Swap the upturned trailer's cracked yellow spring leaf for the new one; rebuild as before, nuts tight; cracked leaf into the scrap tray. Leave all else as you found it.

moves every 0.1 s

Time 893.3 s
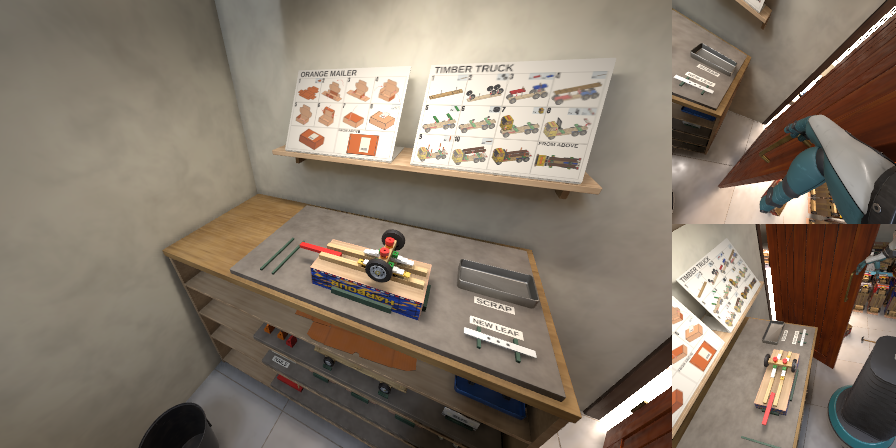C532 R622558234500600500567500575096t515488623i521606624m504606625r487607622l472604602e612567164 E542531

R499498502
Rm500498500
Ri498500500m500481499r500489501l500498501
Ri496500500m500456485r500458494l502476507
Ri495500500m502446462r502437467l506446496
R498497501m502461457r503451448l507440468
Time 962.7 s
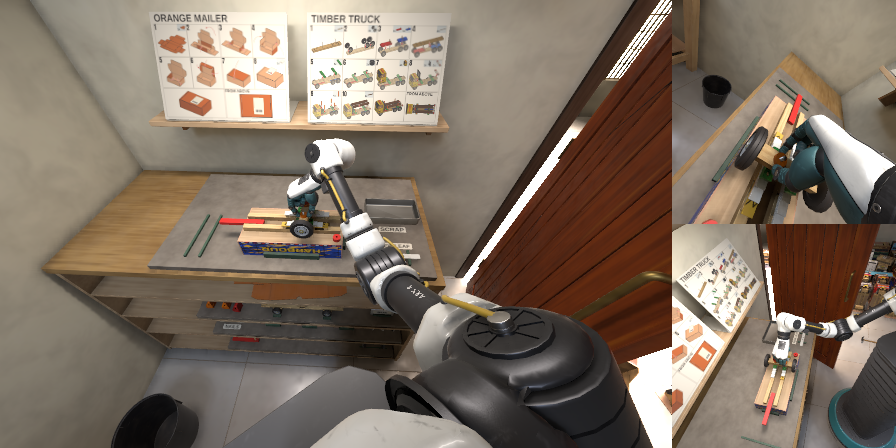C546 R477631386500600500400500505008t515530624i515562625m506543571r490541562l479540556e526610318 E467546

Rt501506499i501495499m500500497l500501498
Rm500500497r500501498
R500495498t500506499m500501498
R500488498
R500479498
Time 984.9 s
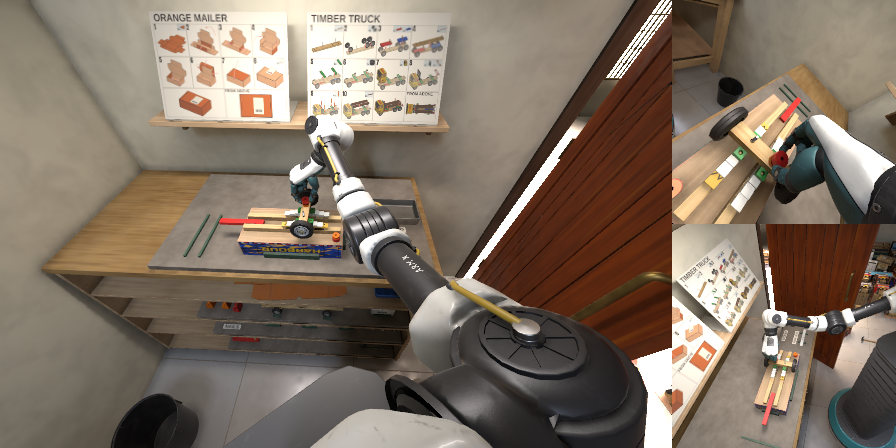C546 R478627398500600501401500484009t515529624i516563625m507545563r490542556l478542551e519591329 E467546

R500498498m500500501l500500501
R500498498r500500501
Rt500505499i501496499
Rt500502500i500499500r500500499l500500499
R500498498500504500500t500499500i500501500m500500499r500500499
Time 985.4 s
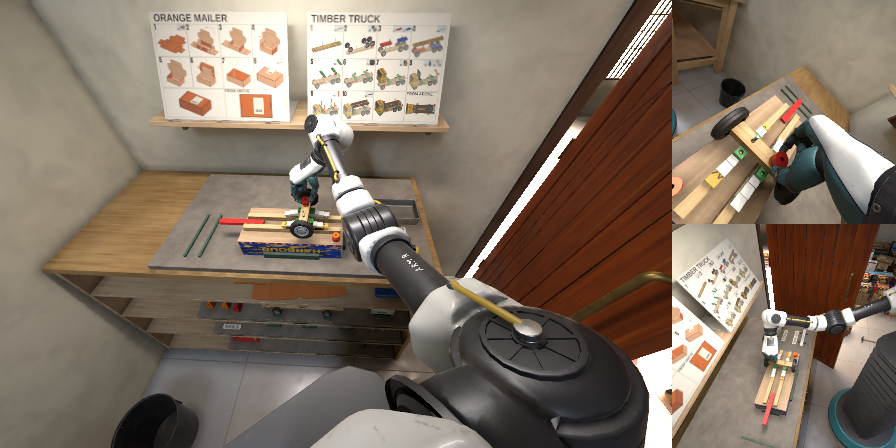C546 R478627398500600500402500482012t515528625i515564626m507545563r490543556l478542551e519591330 E467546

R500498498500518500500t500497500i500503500
R500499499500532500500t500496500i500504500
R500499499500542500500i500503500
R500498499500551500500t500499500i500502500m500499504r500498502l501499503
R499498498500557500500m500499506r500498506
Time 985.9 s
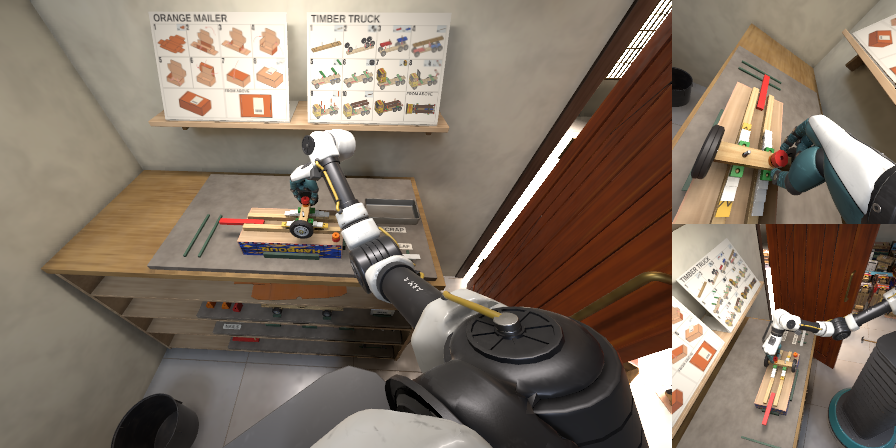C546 R478627399500600500411500545017t515524624i515569625m507544565r490541557l478541552e523606321 E467546

R499498498500561500500m500501507l501498506
R499498498500561500500m500500506l500499503
R500498499500561500500m500500502r500500502
R500499499500561499500m499500502r500500502l500500502
R500499499500561499500m499500502r500500502
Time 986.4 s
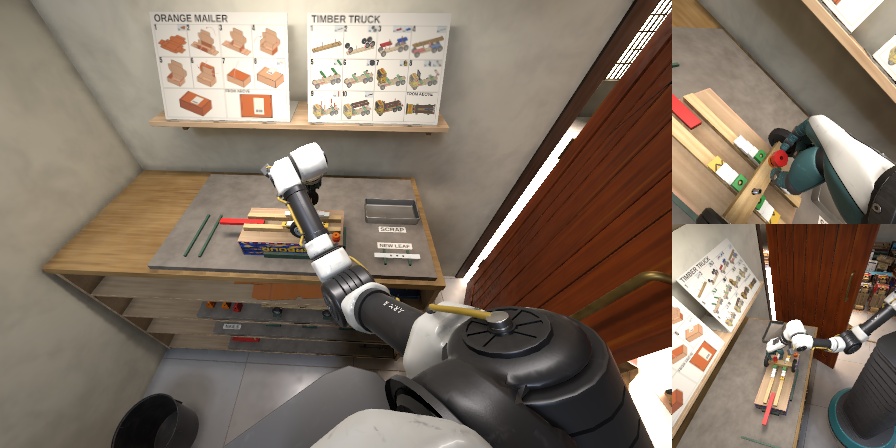C546 R478627399499600499493500600017t515524624i515569625m506544571r490541563l478540557e510614309 E467546

R499498499500561498500r500500502
R500498498500561498500m500500502r500500502l500500502
R500497498500559499500t500505500i500495500m500500502r500500502l501499502
R500498498500553499500
R500498498500546499500t500505500i500495500
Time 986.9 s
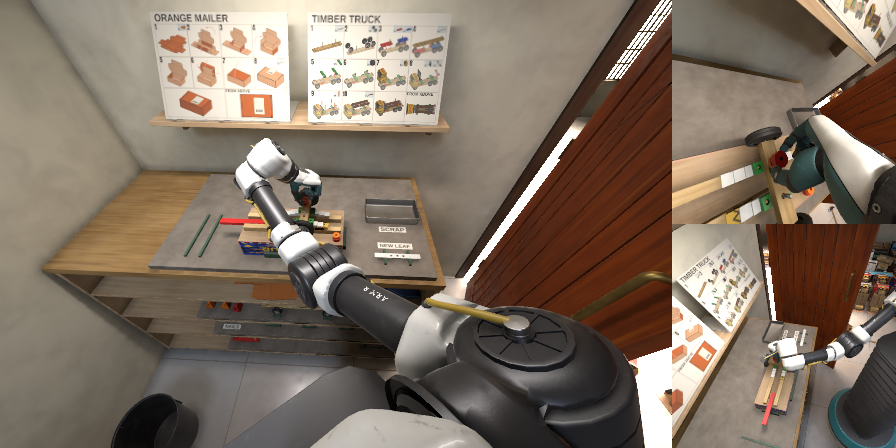C546 R479627399499600500578500562012t514527625i515565626m506543574r490541566l479539560e495600312 E467546

R500498498500530499500t501503499i500497499
R500497499500501500500t502509498i501492498m500500498r500500498l500501498
R500498499500474500500t503515496i502487496m500500497r500500497l501500497
R500498499500457500500t502511497i501491497m500500497l501500497
R500497499501448500500i501491497m500500497r500500497l501500497
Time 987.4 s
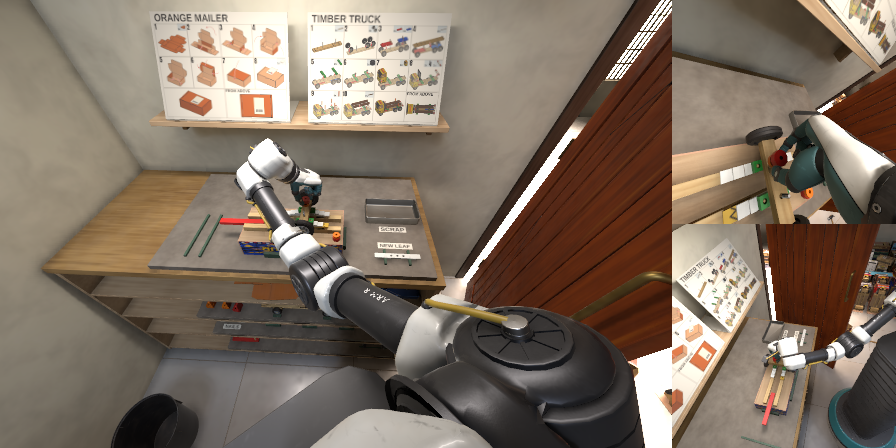C546 R479627399500600499563500578010t515529624i515564625m506544571r490540563l479539557e495602311 E467546

R499497499501442500500m500500497r500500497
R499497499501439500500i502490497m500500497l500500498
R499497499500439500500t501512497i502488497m500500497r500500497l500500498
R499497498500439500500m500500497l500500498
R498497498500439500500i502487496m500500497r499501497l500501498
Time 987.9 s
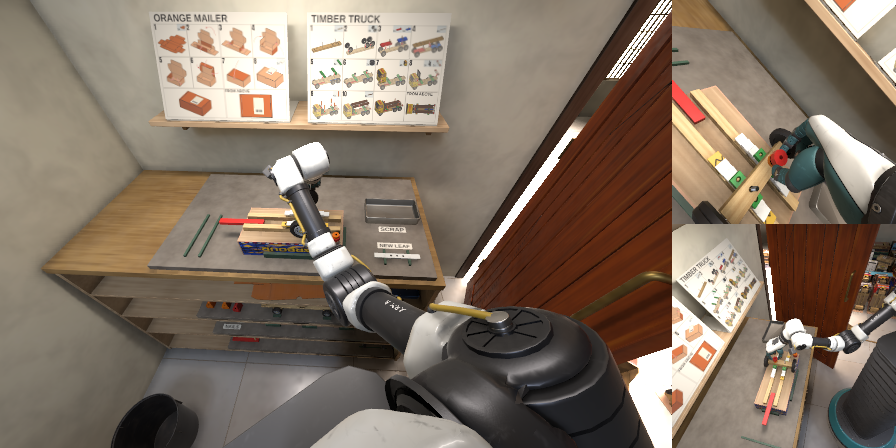C546 R479627399501600500466500594009t515530624i515565625m506544566r491540559l479539553e510614309 E467546

R498498497500439500500t500513496i502485495m500500497
R498498497500438501500l500501499
R498498497500438501500m500501498r500501499l500501499
R498497497500442501500t501507498i502492498m500501499
R499497496499450501500t501501500i500499500m500500501r500500501l500499500
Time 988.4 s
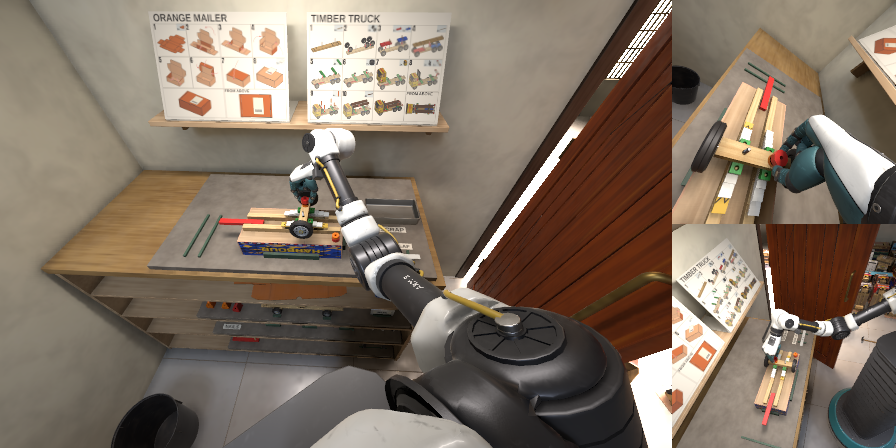C546 R478627399501600501402500521010t514529624i515564625m506545563r490542557l478541551e523604322 E467546

R499497496499457500500t501498500i500502500r500499501l500499501
R499497496500471500500t501497500i500503500
R499498497500500500500
R500499498500527500500
R501499499500543500500
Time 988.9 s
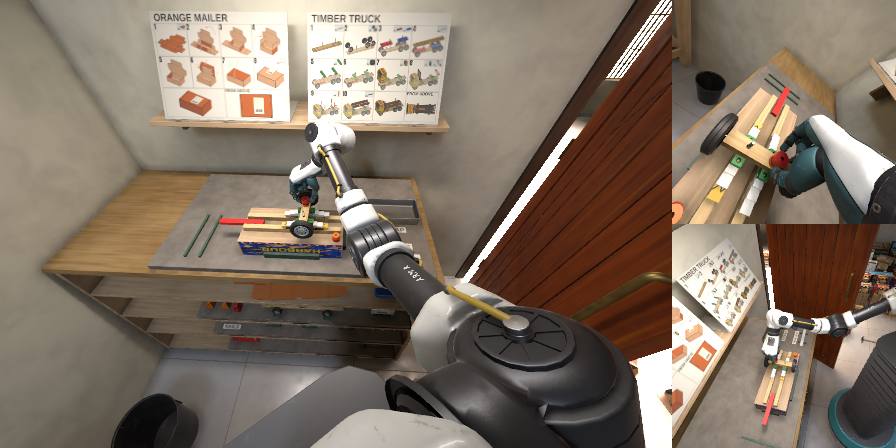C546 R478627398501600500400501506015t515526624i515568625m506544565r490541558l478540552e522599326 E467546

R501498499501552500500m500500501l501500501
R500498499500558500500t500499500i500501500m500499505r500500502l501499504
R499498499500561500500m500500506r500501504l501499503
R499498499501562500500m500500505r500501504l501499503
R499499499501561500500m500500505r500500504l500500502
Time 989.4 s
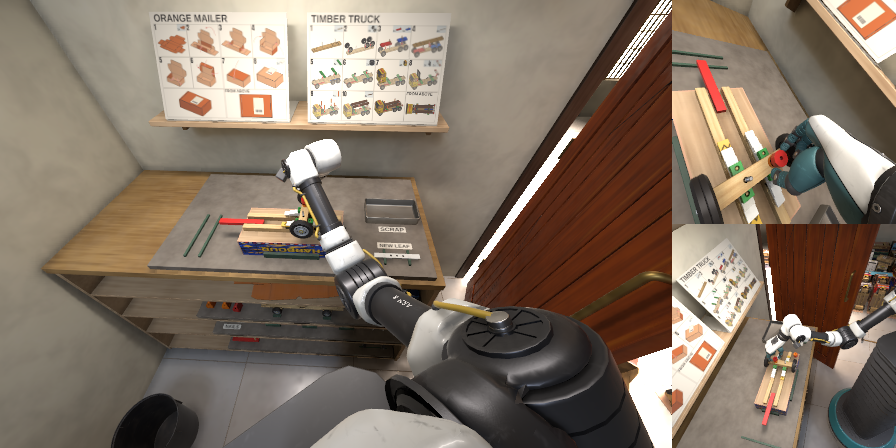C546 R478627399500600500457500590016t515525624i515569625m506543571r490541562l479539556e516613312 E467546

R500499498501561499500m500500502r500500502l500500502
R500498499500562499500m500500502r500500502l500500502
R500498499500561499500r500500502
R500498498500561499500m500500502l500500502
R500498498500557499500t500504500i500495500r500499501
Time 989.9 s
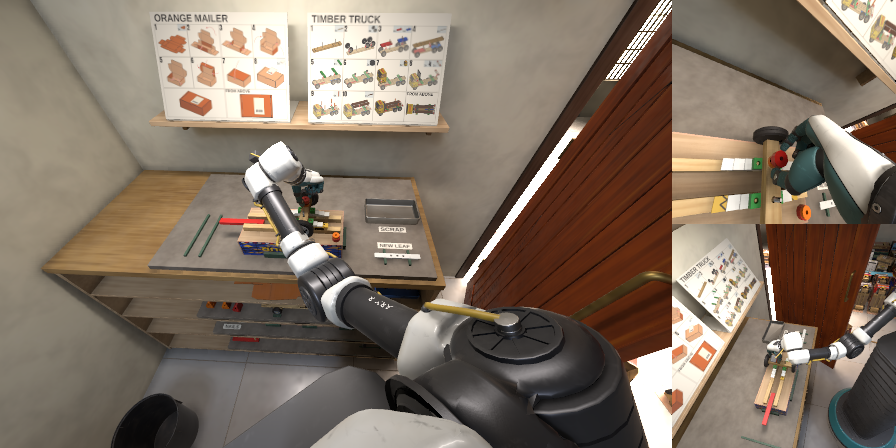C546 R479627399499600500556501583016t515525624i515569625m506543574r490541565l479539559e499607309 E467546

R500497498500551499500r500499501
R500497498500545499500i500495500
R500497498500526499500i500498499
R500497499500495499500t502508498i501493498m500500498r500500498l501501498
R500498499500470500500t502513496i502488496m500500497r500500497
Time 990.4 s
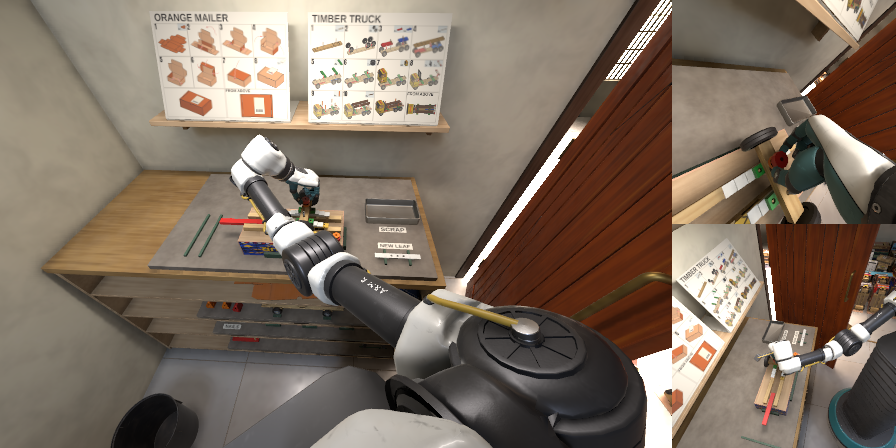C546 R479627399500600500585500552011t514527624i516564625m506543574r490540566l479539559e493594314 E467546

R500498498500455500500t502515496i502487496m500500497r500500497l501500497
R500498498500446500500t501515496i502486496m500500497r500500497l501500497
R500498499500441500500m500500497r500500497
R500498499501439500500m500500497r500500497l500500498
R500498499501439500500m500500497r500500497l500500498
